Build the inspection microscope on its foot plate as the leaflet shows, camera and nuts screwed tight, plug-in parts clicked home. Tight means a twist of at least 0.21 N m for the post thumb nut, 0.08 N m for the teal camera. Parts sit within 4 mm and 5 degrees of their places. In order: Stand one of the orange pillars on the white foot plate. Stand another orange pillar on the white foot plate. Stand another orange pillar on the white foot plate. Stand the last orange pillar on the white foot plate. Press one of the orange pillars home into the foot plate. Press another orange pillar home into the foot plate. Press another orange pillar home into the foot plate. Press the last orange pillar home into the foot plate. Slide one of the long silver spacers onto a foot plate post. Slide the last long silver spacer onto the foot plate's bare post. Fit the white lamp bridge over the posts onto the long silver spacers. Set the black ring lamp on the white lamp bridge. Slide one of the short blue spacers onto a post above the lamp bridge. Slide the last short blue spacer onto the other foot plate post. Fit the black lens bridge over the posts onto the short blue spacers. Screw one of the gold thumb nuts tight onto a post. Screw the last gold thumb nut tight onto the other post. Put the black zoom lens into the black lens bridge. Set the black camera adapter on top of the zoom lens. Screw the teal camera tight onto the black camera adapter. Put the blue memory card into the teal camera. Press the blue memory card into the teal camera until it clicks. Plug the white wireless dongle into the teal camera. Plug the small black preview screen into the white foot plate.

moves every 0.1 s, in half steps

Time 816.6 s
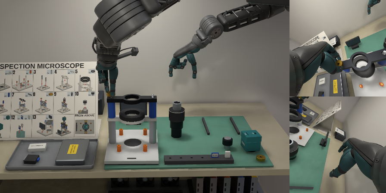C521 R535625652499600500403499526054t515499624i515594625m506543574r490541566e644550667 L467621586502600500521500402022t516472624i523436625m506435625r490457555e485537481

L498500496500560500500t499491498m501505499
L498500496500556500500t499490497m501506498
L498500496500550500500t499488497i499508498m500507498
L498500496500536500500
hold
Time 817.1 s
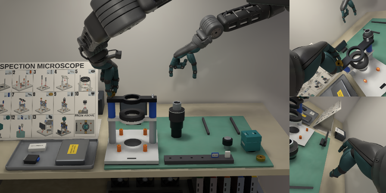C521 R536625652499600500403499526054t515499624i515594625m506543574r490541566e644550666 L467621586502600500477500403022t516472624i524436625m506435625r490457555e482536486

hold
L500500498
hold
Lt498489497
L488502512498496500500t499495499i499504499m500503499
L471504533500490504500t501500500i500499500m500499500
L471504551500486506500t500502500i500497500m500496500
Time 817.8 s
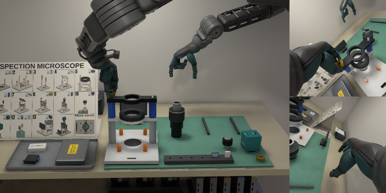C521 R536626651499600500403499526054t515499624i515594625m506543574r490541566e644550667 L465622587501600499478499402024t517475625i524436625m506437625r490457555e482537488

L493500560502484504500t499501499i500494500m500493500
L523500550500484500500t500506499i500490500m500491500r500501503
L537500527500484500500t500507500r500501505
L540500505500482500500t501507500r500501506e498492490
L540502485500482500500t503506501i500499500r500501506
